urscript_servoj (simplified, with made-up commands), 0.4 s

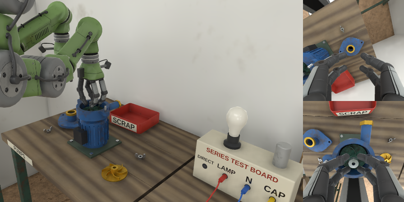R joints -29 -19 80 47 127 139 -115, 444 -1 179, 0 0 -100, 1 -100 0, 18, tips 19 -17 146, 18 17 146, -18 16 147, -18 -16 146. L joints 3 -20 81 53 64 -152 -58, 483 218 213, 0 0 -100, 48 88 0, 32, tips 19 24 147, 18 -24 147, -18 -24 147, -18 24 147. Torso joints 811. Base. Camera -141 -732 576, 73 57 -39, 63 -78 4
right: servoj([-0.5004, -0.3295, 1.3964, 0.8275, 2.2087, 2.4240, -2.0142])
right: rq_move(219)
right: set_thumb([0.019, -0.017, 0.146])
right: set_index([0.018, 0.017, 0.146])
right: set_middle([-0.018, 0.016, 0.147])
right: set_ring([-0.018, -0.016, 0.146])
left: servoj([0.0495, -0.3458, 1.4218, 0.9249, 1.1090, -2.6513, -1.0097])
left: rq_move(190)
left: set_thumb([0.019, 0.024, 0.147])
left: set_index([0.018, -0.024, 0.147])
left: set_middle([-0.018, -0.024, 0.147])
left: set_ring([-0.018, 0.024, 0.147])
set_torso([0.811])
set_base([0.000, 0.000, 0.0000])

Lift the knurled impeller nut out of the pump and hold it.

right: servoj([-0.4962, -0.2581, 1.2217, 0.9971, 2.1051, 2.5666, -1.1533])
right: rq_move(217)
right: set_middle([-0.018, 0.017, 0.146])
right: set_ring([-0.018, -0.017, 0.147])
left: rq_move(189)
left: set_thumb([0.019, 0.025, 0.147])
left: set_middle([-0.018, -0.025, 0.147])
